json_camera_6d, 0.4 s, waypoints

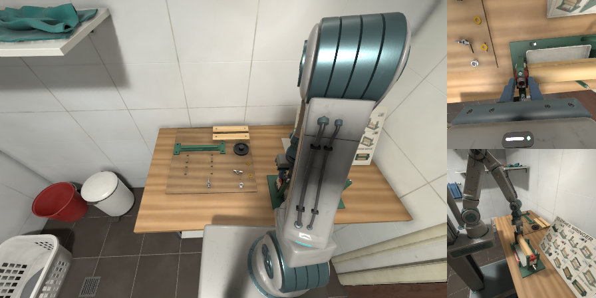R 251 106 726, 0 62 79, 100 -1 1, 28. Base. Camera 1567, 0 -62 -79
{"arm": {"position": [0.251, 0.106, 0.726], "rotation": [-0.010, -0.785, 0.619, 1.000, -0.008, 0.006], "gripper": 0.028}, "base": [0.000, 0.000, 0.000]}

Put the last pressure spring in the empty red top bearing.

{"arm": {"position": [0.229, 0.068, 0.682], "rotation": [0.059, -0.786, 0.616, 0.998, 0.046, -0.037], "gripper": 0.032}, "base": [0.000, 0.000, 0.000]}
